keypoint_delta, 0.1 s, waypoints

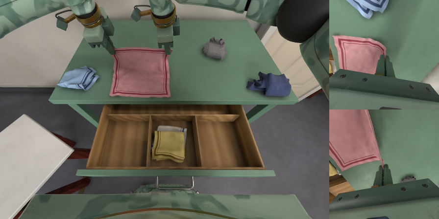R 13 303 438, 11 96 24, 0 -24 97, 2. L -202 305 440, 8 97 24, 0 -24 97, 2. Base. Head 0 60. Camera 1185, 0 87 50, 100 0 0

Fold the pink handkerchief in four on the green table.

R500518497500502490500506482 L500508498500506480500502488 B500500500 E500497
